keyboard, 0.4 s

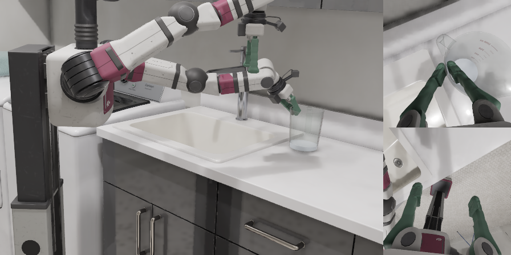R 179 206 1409, 0 100 0, 1 0 -100, 100. L 390 412 1733, 63 73 27, 51 -13 -85, 3. Camera 1487, 1 27 96, 100 -3 0

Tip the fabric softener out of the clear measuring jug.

R> d1 L> a11 r29 w2 x3
